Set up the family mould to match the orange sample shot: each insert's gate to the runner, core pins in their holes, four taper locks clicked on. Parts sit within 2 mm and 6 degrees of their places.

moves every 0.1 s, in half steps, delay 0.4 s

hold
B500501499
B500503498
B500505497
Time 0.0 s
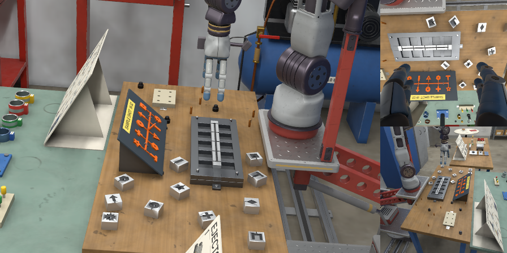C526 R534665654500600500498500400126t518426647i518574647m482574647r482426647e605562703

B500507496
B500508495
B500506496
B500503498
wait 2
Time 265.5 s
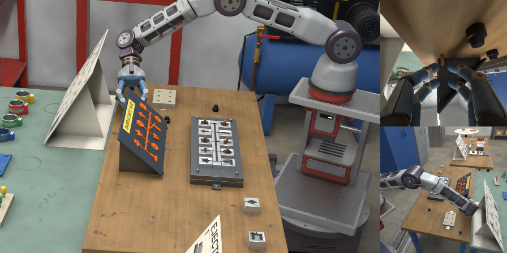C526 R476720725511555417599495510016t518484646i518516646m482516646r482484647e550637777

R501502496494502503500
R500500498496500501500
hold
hold
hold
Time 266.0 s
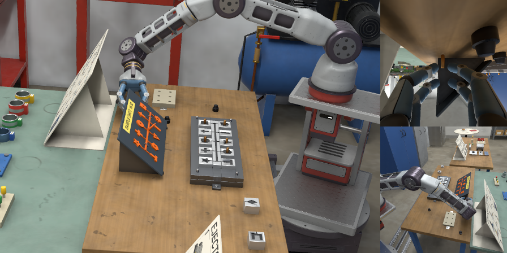C526 R477722723507547412600499508016t518484646i518516646m482516646r482484647e550638778

Rt500503500i500497500m500497500r500504500
Rt500504500i500495500m500495500r500505500
Rt500504500r500505500
Rt500504500i500495500m500495500r500505500
Rt500504500i500495500m500495500r500505500
Rt500504500i500495500m500495500r500505500
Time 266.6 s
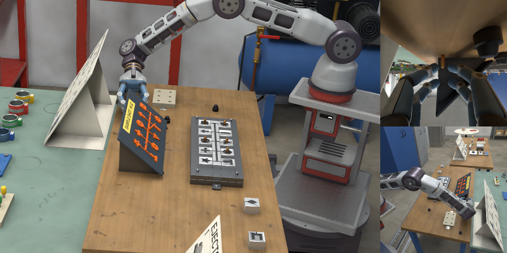C526 R477722723507546411600500508015t518484646i518516647m482516647r482485647e550639778

Rt500499500i500500499m500495500r500505500
Rt500502499i500496498m500498499r500502499
Rt500506498i500491497m500494497r500506497
hold
Ri500493497r500506497
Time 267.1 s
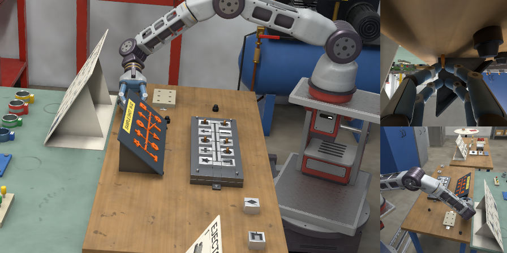C526 R477722723507546411600500508004t518489647i518510647m482509647r482492647e550639778

Ri500493497
hold
Rt500506497
hold
hold
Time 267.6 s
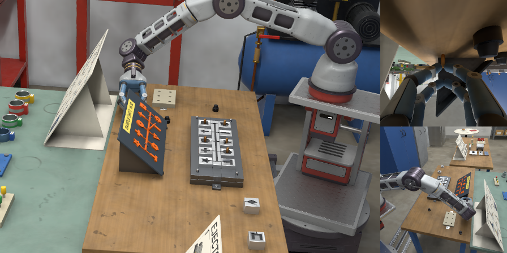C526 R477722723507546411600500508003t518490647i518509647m482507646r482494646e550639778

hold
R500498502504500499500
R501494506508500499500
R499490508510498498500
R499490508510498498500
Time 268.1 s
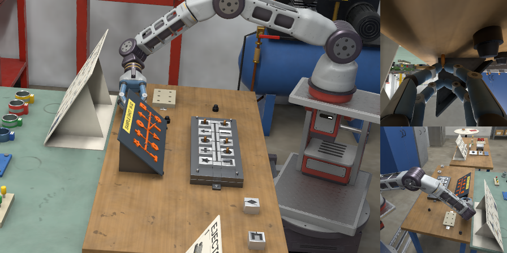C526 R477722723507546411600500508003t518490647i518509647m482507646r482494646e550639778

R499490508512498498500
R499488508514498500500
R499484508516498499500
R500480510518498501500
R498478513521498502500
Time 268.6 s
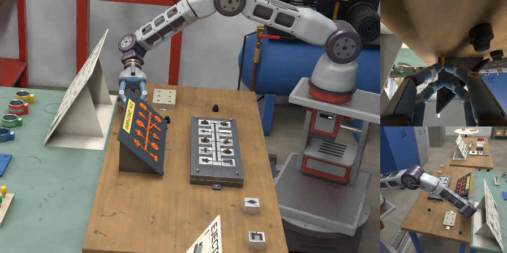C526 R476721725508551414600498508003t518490647i518509647m482507646r482494646e551636778

R496474513523496502500
R494468513525496504500
R492456512528496509500
R490446512529494513500
R488438510529494515500
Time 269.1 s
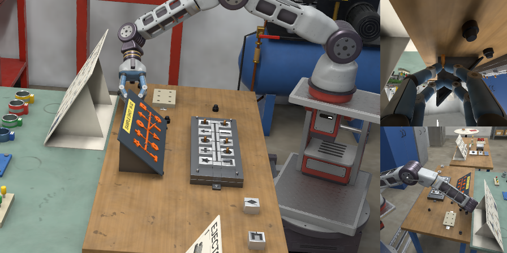C526 R476716728509564423599497510003t518490647i518509647m482507646r482494646e553630776

R485432509528494520500
R483424505524496522500
R484436503517496517500
R488454502510498512500
R494478501
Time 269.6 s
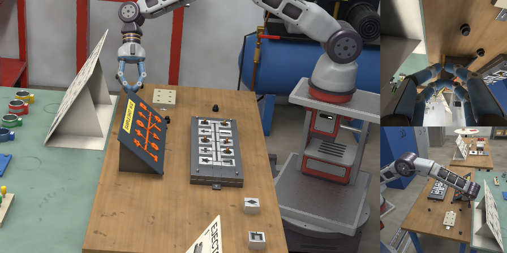C526 R474705732506581442599503514002t518490647i518509647m482507646r482494646e558619772

hold
R500500500
hold
hold
R506500501
